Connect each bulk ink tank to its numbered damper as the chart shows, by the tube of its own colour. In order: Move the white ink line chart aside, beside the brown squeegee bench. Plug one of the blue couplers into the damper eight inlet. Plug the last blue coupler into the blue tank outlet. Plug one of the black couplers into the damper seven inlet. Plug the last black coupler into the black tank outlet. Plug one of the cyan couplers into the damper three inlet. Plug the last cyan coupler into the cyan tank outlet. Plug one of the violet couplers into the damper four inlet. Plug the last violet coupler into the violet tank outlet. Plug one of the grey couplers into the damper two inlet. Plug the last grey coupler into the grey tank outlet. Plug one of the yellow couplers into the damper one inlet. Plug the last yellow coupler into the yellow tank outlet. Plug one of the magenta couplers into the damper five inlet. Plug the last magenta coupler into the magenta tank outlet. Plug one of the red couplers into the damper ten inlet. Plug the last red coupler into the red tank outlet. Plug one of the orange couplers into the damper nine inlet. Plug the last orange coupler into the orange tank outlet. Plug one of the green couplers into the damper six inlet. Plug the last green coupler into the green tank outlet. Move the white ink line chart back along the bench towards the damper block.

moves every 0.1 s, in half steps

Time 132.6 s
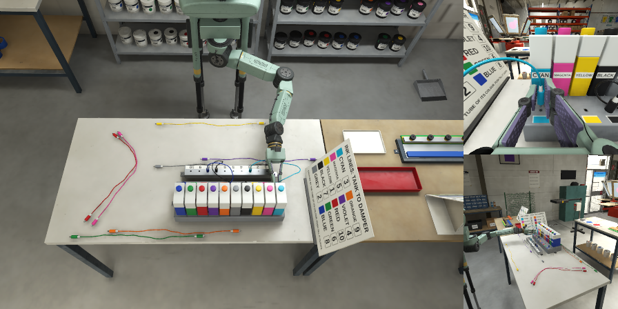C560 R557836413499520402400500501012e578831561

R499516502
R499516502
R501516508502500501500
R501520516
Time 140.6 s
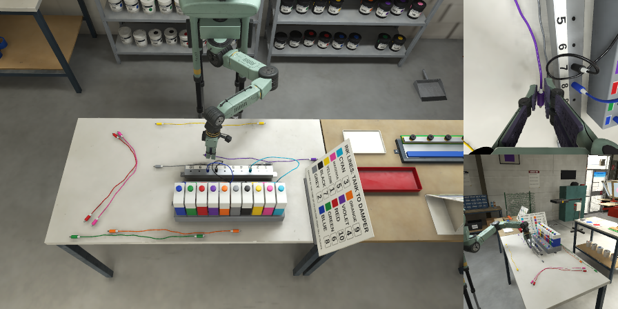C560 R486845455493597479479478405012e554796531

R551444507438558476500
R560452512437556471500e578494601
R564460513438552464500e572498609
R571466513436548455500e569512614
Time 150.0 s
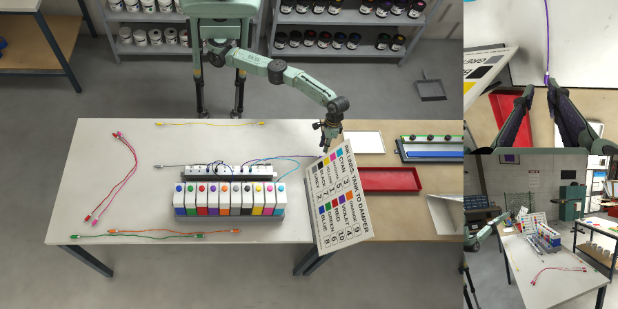C560 R620837460501598479507521598024e564799541

R497522500500504500500
R493544500500506500500
R492564501500508500500
R490568500500510500500
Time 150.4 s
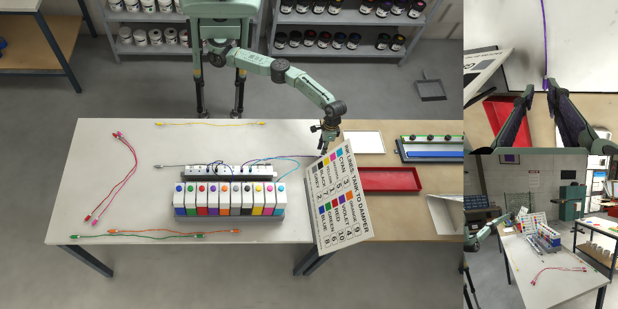C560 R619846460501598479511520597024e569803546

R493562500499508502500
R497550500
R500532500
R500516500
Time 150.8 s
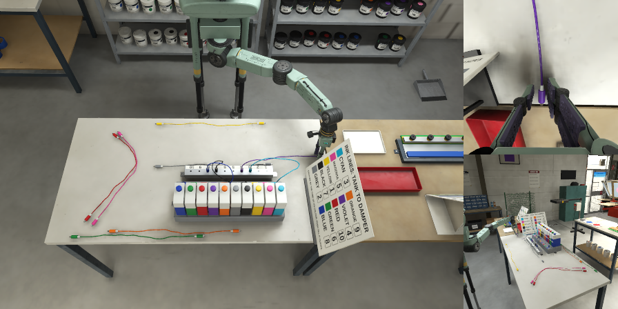C560 R618857460499598479514521597024e572809550

R500508500
Re499494504
R500502500
hold
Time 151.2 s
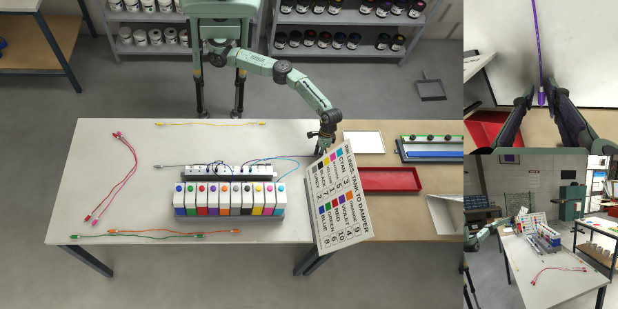C560 R618857460499598479514521597024e572808550

R500502500501500498476
hold
hold
hold
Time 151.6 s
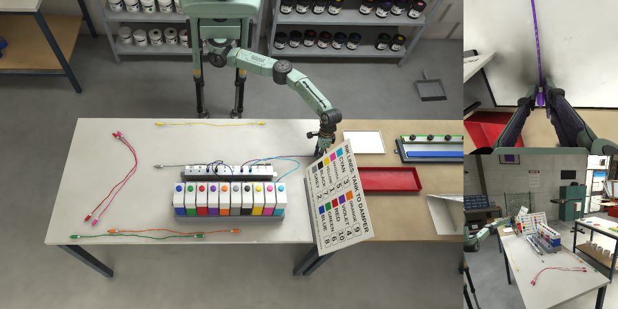C560 R618858460500598479515520597013e572808550

hold
hold
hold
hold
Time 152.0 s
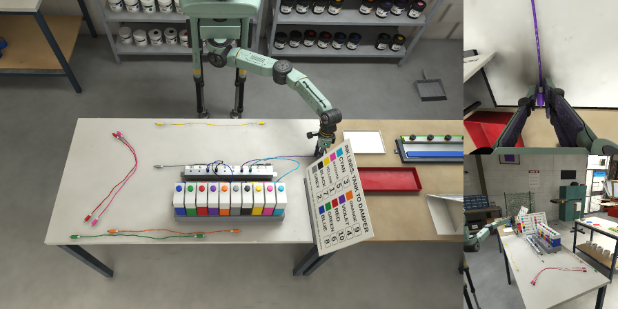C560 R618858460500598479515520597013e573808550

R498496499
R494480498498506499500
R488460496495516497500
R472436495490538490500
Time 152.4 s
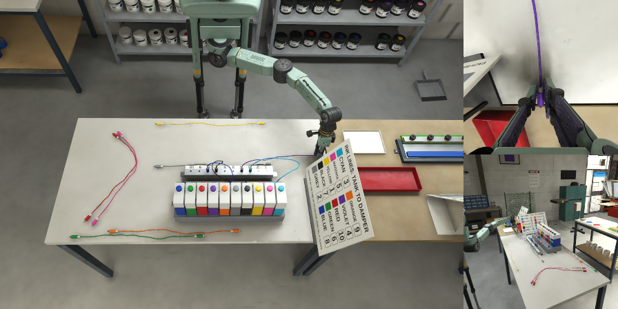C560 R616853459500597478520522596012e573806551

R451420490484562484500
R426422487478582475500e525474562
R404438487476594468500e526482574
R392458488475596463500e524494570
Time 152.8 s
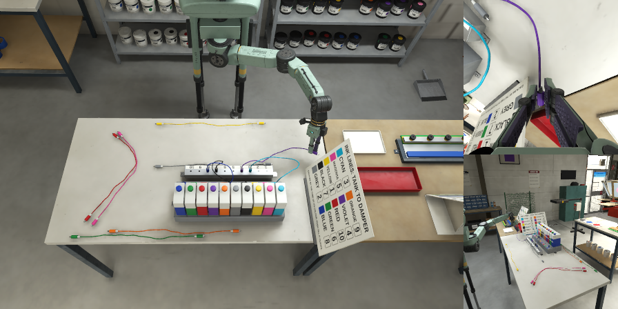C560 R601838457501593463572525565012e578801564

R384468487474598457500e520506558
R382474488474594453500e516510548
R380476487473592447500e512512535
R378478486474590443500e507508525
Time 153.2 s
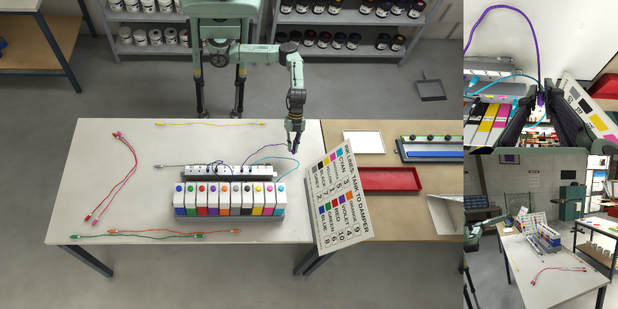C560 R576831454501584445600497498012e581802575

R380478487474586440500e504504515
R382478488474582436500e501500508
R380476490473578430500e498492499
R377476487472576424500e494482491
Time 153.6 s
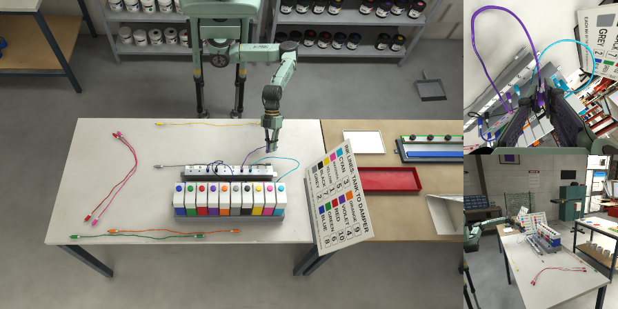C560 R549826452501571429567447448012e582801577

R380476487473572423500e488470482
R379476488474566418500e482460473
R380476487474562416500e476454464
R382480481474558411500e472466446
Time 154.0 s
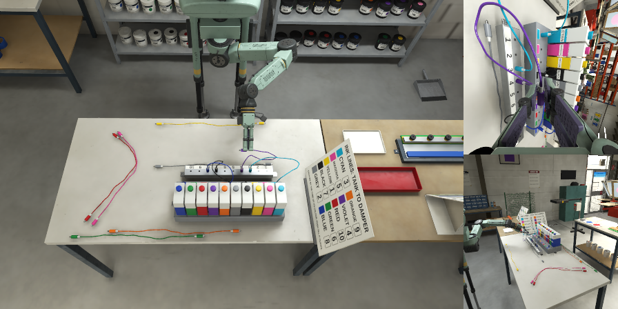C560 R523821449500555416493417445012e578793571

R386484471474554408500e470486428
R394492453473548406500e464504409
R405500434472544404500e458518400
R423512415473538403500e449508406
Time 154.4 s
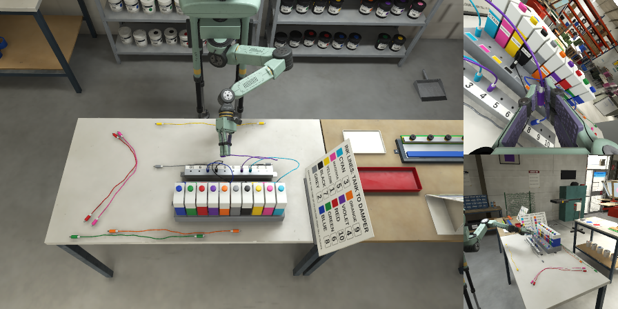C560 R500819439500537407423440476012e570792553

R440526404473532406500e445520408
R456540406477524421500e448534417
R471554412484516440500
R488550438490508466500
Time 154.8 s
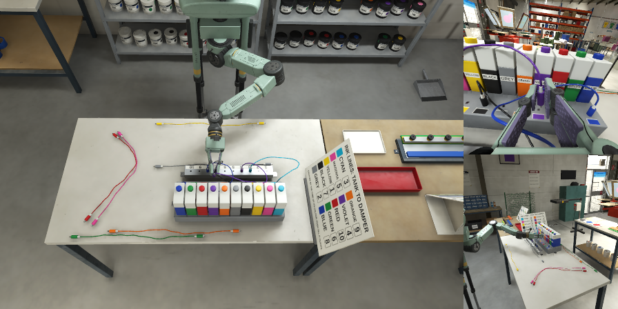C560 R489827419499522402400493499012e558797535

R498538462496504485500
R503522482
hold
hold
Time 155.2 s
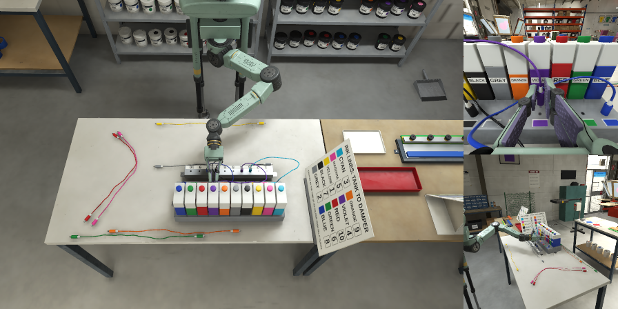C560 R488832414499520402400500501012e556800531

hold
hold
R502510497
R502520497
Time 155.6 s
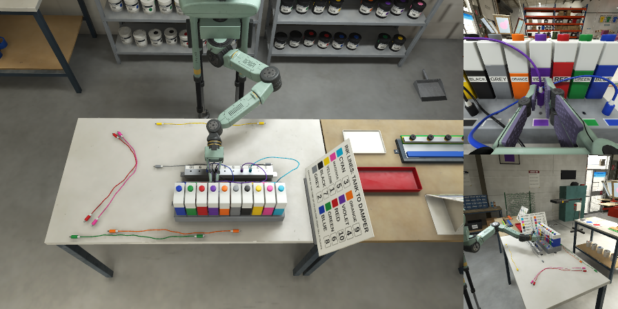C560 R488834414499520402400500501012e556801531

R501524498
R500520500
R500516500
R500516503
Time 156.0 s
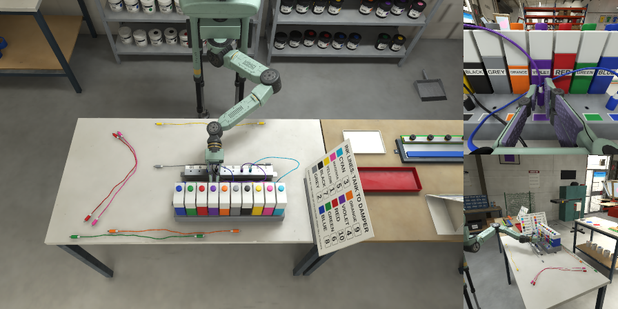C560 R488837413499520402400500501012e556804530

R500516510
R501520516503498500500
R501524516
R503530510510500500500
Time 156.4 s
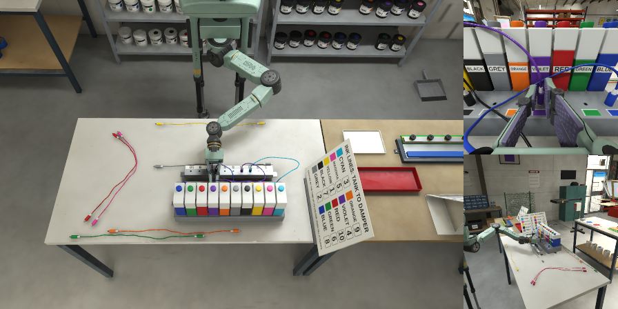C560 R488839415499518402400500501012e557806530

R502542501513500499500
R502552497514500500500
R502548497
R502546497
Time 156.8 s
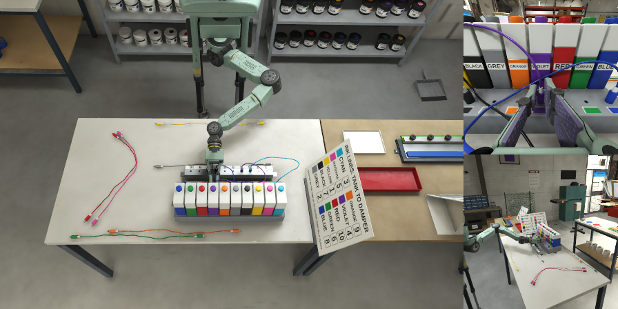C560 R488840415499520402400499501012e557806530

R503528500506498499500
R502512501501498498500
R502500501
R502494501498500499500
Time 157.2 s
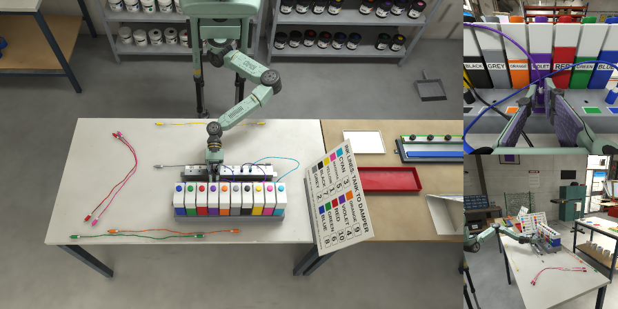C560 R488840415499521402400500501012e557805531

hold
R502492501
hold
hold
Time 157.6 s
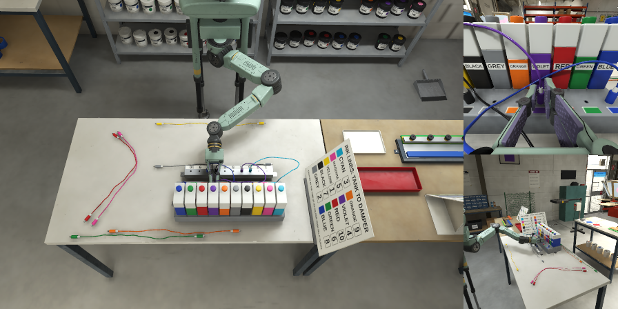C560 R488840415499521402400500501012e557805531

R500498500500500500500
hold
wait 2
R500500500500500500500
hold
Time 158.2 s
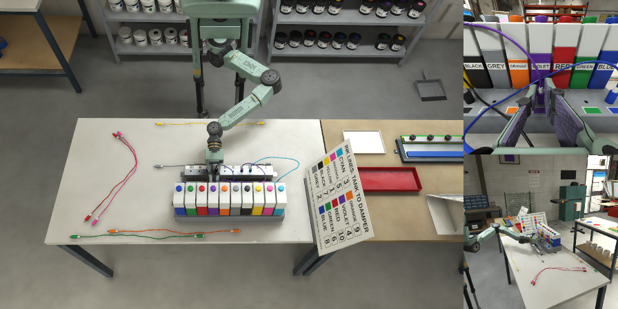C560 R488840415499522402400499501012e557805531

hold
hold
R500500500500500500511
hold
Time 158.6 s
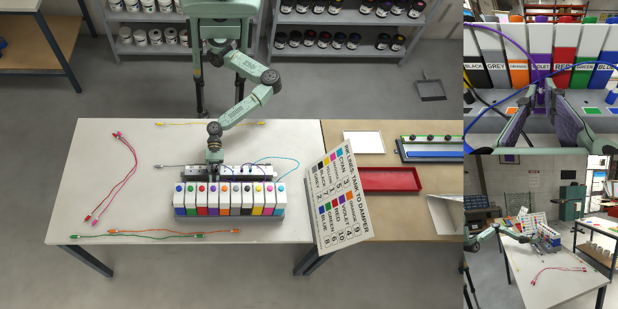C560 R488839415499522402400499501016e557805531

hold
hold
R499500504
R499492519499498502500
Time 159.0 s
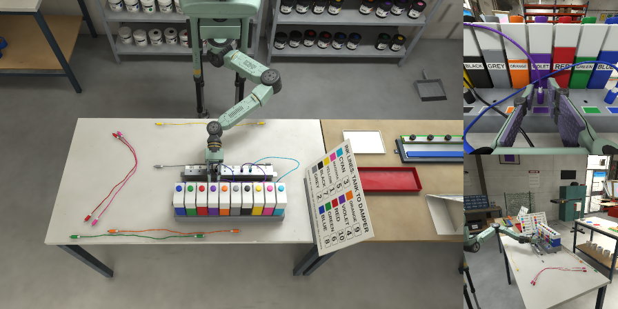C560 R488839416499522402400499501023e557805531

R496480537503498507500
R486468558513496519500
R473460577528492534500
R459458579543484547500
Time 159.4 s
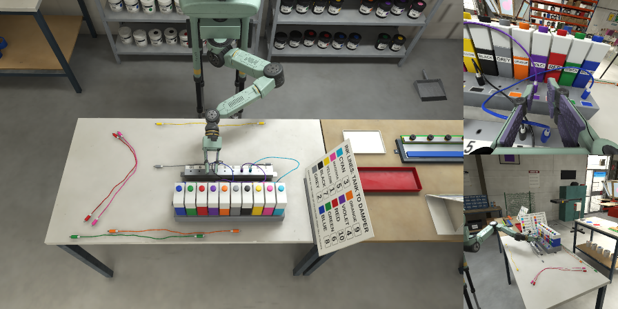C560 R484832429499535406402481494023e560799535

R443454578553476557500
R426458570558470557500
R414468560560464557500
R400486545561458552500e415482436
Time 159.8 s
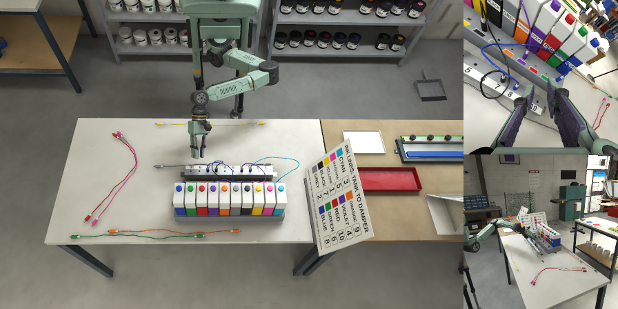C560 R469824443497569428422453458023e552791532

R394500529560454547500e398490429
R388510517559448541500e381500426
R387520509560444537500e368512430
R390526504558442528500e360518439
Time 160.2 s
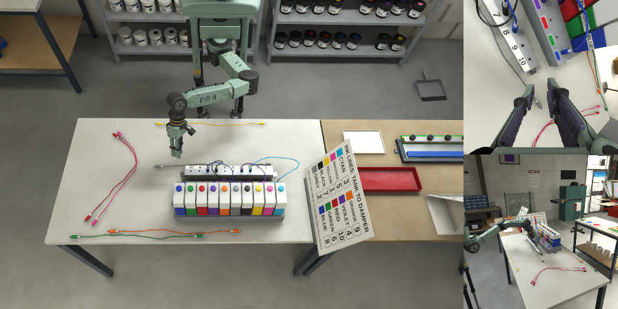C560 R445827446494593463462464415023e527790516

R394528502557442523500e355520452
R407536501552448517500
R424542501542456510500
R452538498527470504500
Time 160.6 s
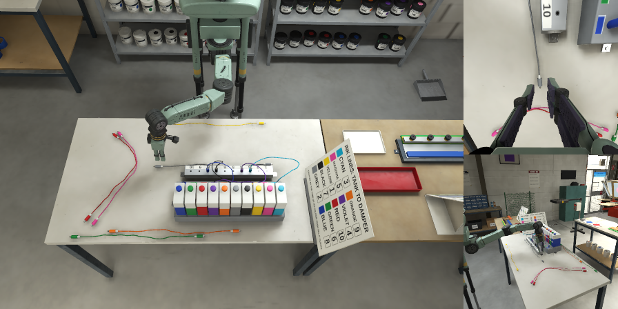C560 R426835446492600496498496400023e498796508

R477528498513484502500
R491514499504492501500
hold
hold
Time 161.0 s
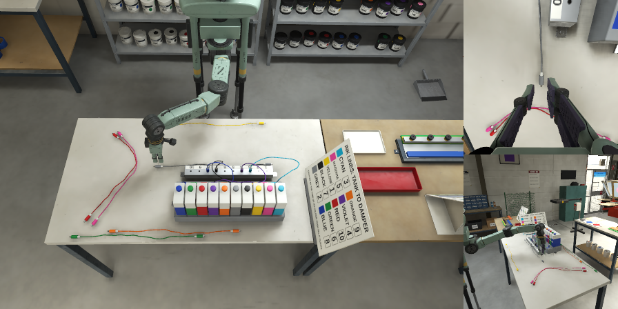C560 R424838446492600500504500400023e492799507

R501502498
R501520498
R501544498
R502562497e521530495
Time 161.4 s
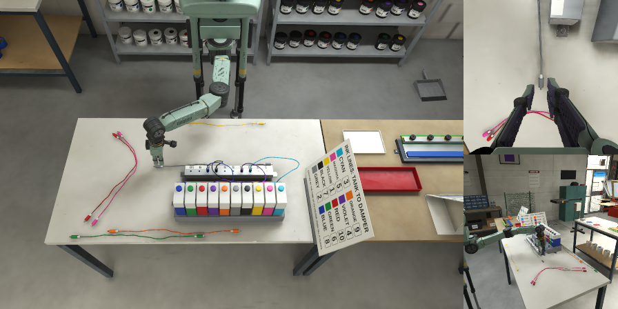C560 R424844446492600499504500400023e494801507

R504572498e519530494
R500564500
R500548500
R500530500
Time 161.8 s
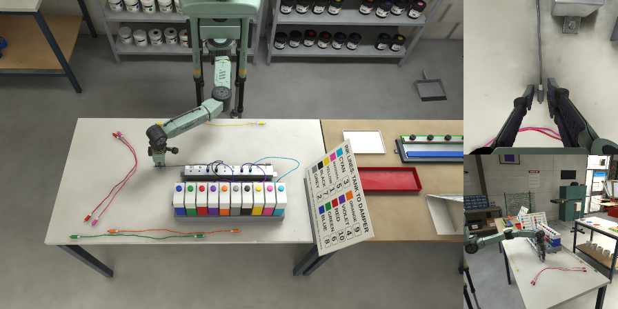C560 R425857446492600499504500400023e496807506

R500518500
R500508500
hold
R500502500502500501500
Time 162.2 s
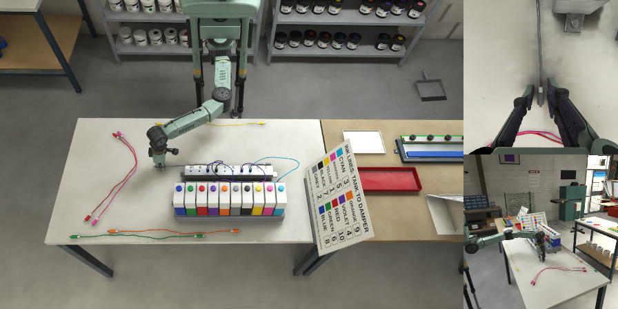C560 R425858446492600499503499400023e497809506

hold
hold
R500502500500500500476
hold
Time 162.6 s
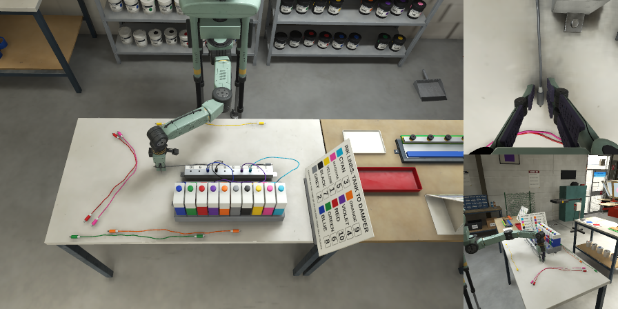C560 R425858446491600499504500400019e497809506

hold
hold
hold
hold
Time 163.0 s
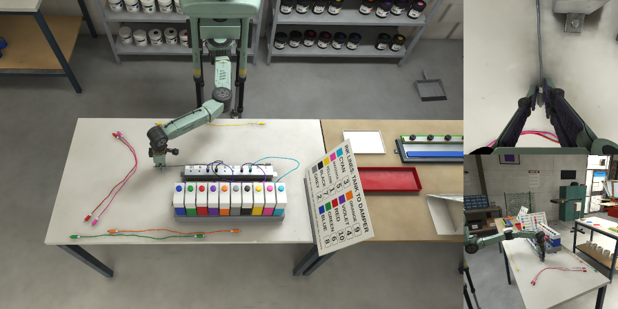C560 R425858446491600500504500400012e497809506

hold
hold
R502498501
R506482499498500499500
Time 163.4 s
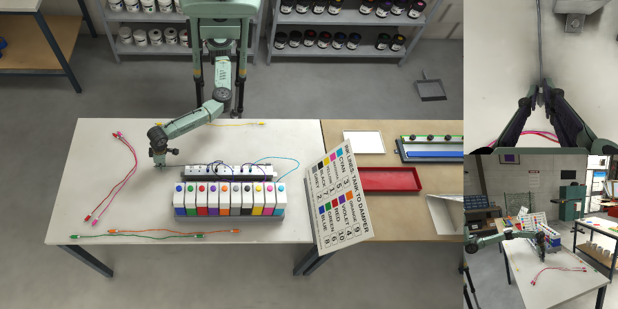C560 R425858446491600500504500400012e497809506

R513458499493500500500
R530428499484500499500e542456510
R549408500476498500500e566438517
R571404506468498500500
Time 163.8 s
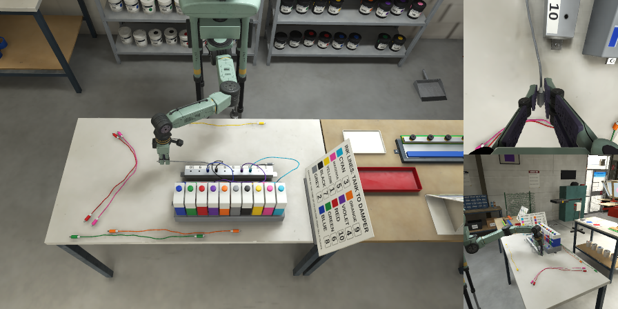C560 R433841446492598485504485401012e506800508

R588414510462498498500
R602430511461500497500
R615440514459502496500e627464562
R618458516461514490500e627474574
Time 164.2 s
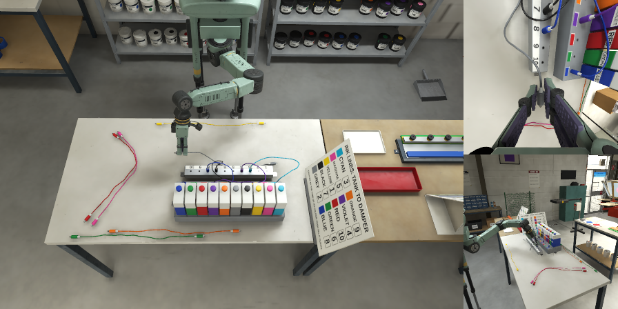C560 R456826449494589455502455411012e533791519

R623474520459526481500e624488584
R627488521457538470500e623502596
R630498520457546460500e618514607
R627506521460548453500e608522614
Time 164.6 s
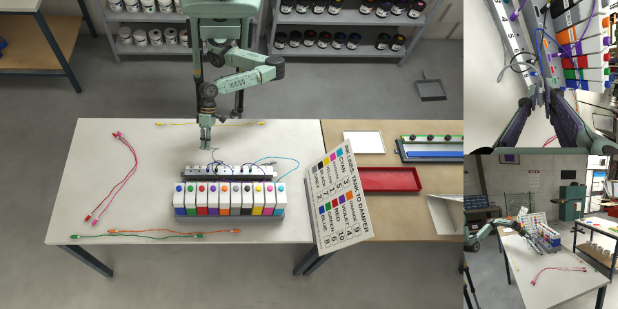C560 R483824453496572430464434434012e560791539

R629510522459546447500e599528628
R632510521457542443500e586532638
R630510520456538440500e570534644
R626510512458532439500
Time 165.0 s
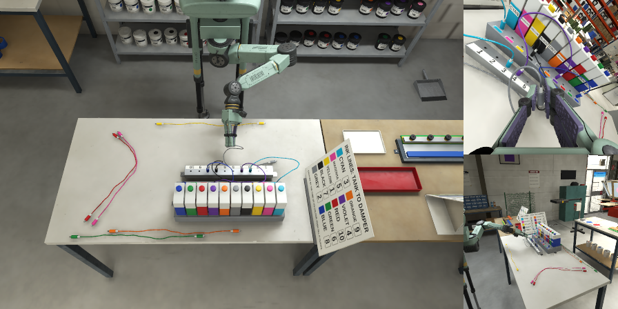C560 R511826458498547412422444472012e578797569

R625512499460528435500
R615514471458522434500
R604518446460516435500
R580532427466510444500
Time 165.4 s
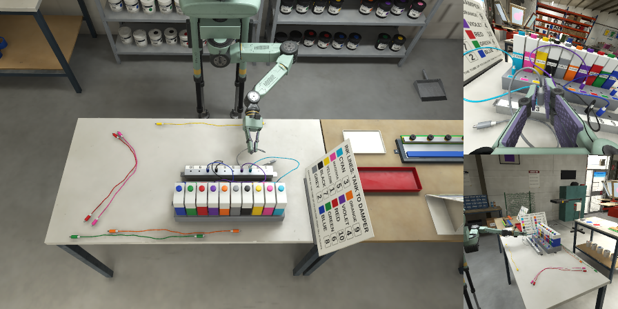C560 R535830450499520402401484497012e584810586

R553542420474506457500
R527544436486502475500
R511534459494500491500
R502518480
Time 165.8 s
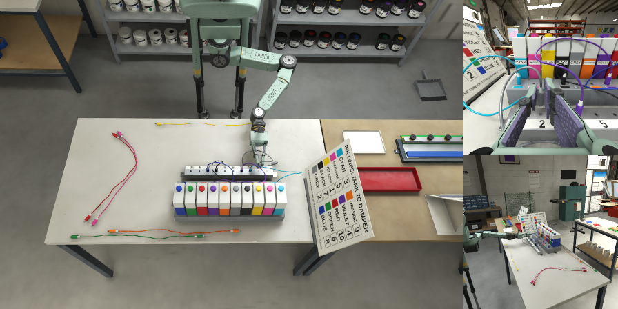C560 R541838439500510401400500500012e584826579

R500506493500500500500
R501500498
hold
hold
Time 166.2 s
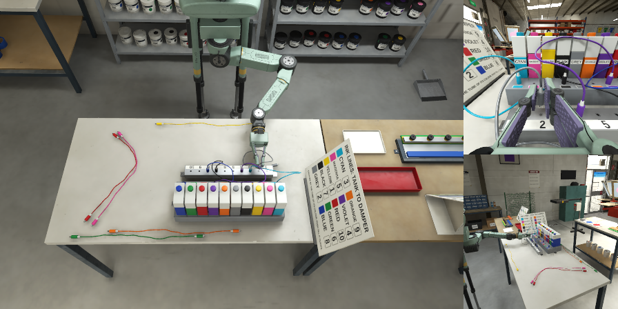C560 R541838438499510401400500501012e584826579

hold
hold
hold
hold
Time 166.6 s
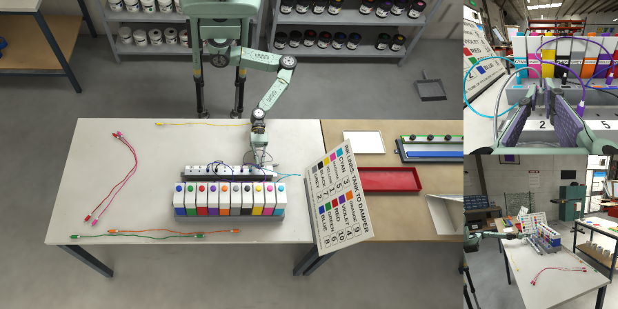C560 R541838438500510401400500500012e584826579

hold
R498512499
R498524499
R500526500
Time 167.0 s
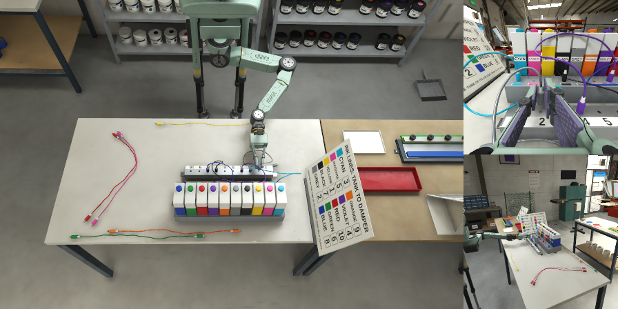C560 R541842438500510401400500500012e584829578

R500520500
R500516500
R500518500
R499524502503500500500
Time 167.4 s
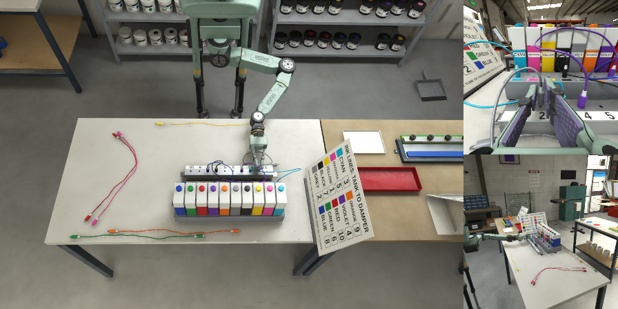C560 R540844438500510400400500500012e583832579

R500534500507500500500
R500544500510500500500
R501552498513500502500
R501546498
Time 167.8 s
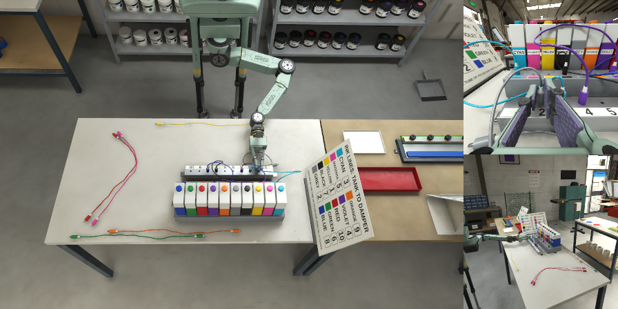C560 R540846438499510400400501501012e583834578

R501542498
R500528500509500501500
R500512500506500502500
R500502503504500501500
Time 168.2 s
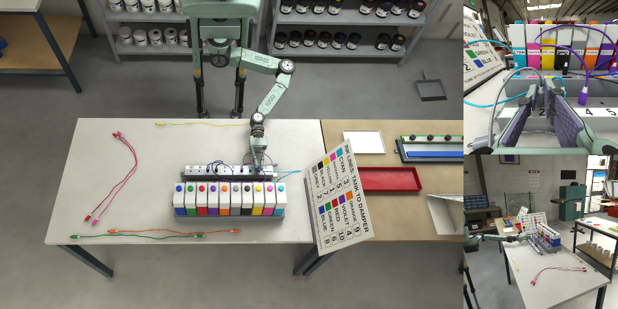C560 R541846438499510400400500501012e583834579

R500494503503500500500
hold
hold
R500498500500500500500
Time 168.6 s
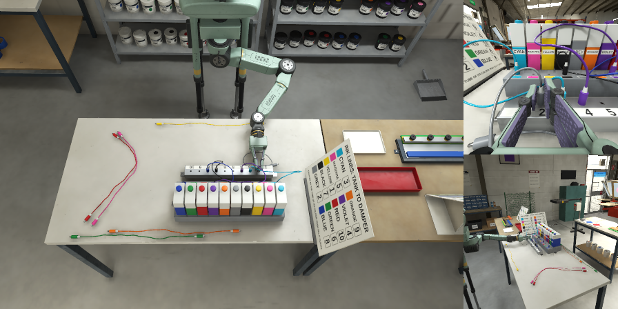C560 R541846438499511401400500501012e583833579

hold
hold
hold
R500500500
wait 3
R500500500500500500512
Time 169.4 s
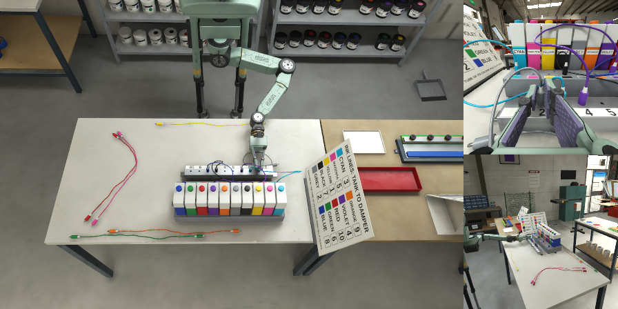C560 R541846438499511401400500501012e583833579

hold
hold
hold
R499500504
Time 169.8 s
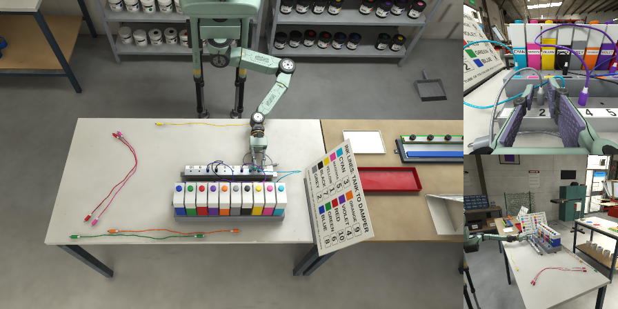C560 R541846438499511401400500501024e583833579

R499496519502498504500
R500492534506496512500
R502490543518494534500
R502492546529488557500
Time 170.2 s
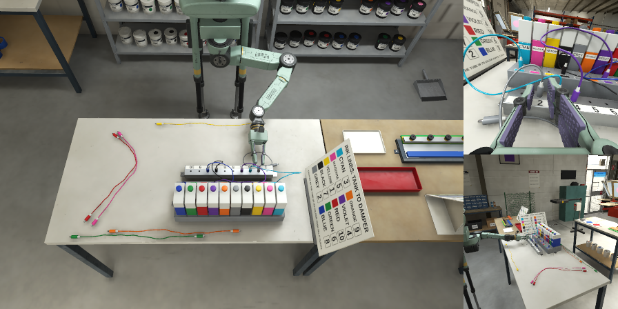C560 R541844446500520402402481496024e585828584

R502494538538478575500
R504496529545468585500
R504492522549458588500
R504490522550448586500
